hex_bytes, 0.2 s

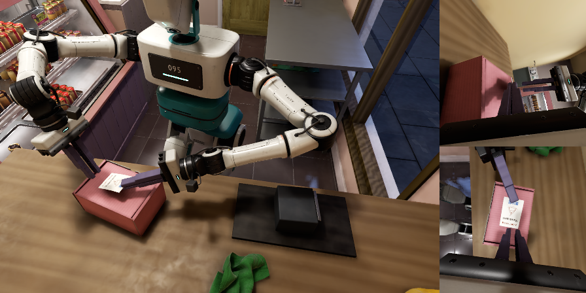R -360 603 465, 27 95 -15, -37 -4 -93, 12. L -259 622 436, -97 21 -15, -22 -97 9, 0. Base. Camera 767, 1 73 69, 100 -1 0

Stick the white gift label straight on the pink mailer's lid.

84F7B48D77E766381BEDB7E279D80D80381180AFFF800800800
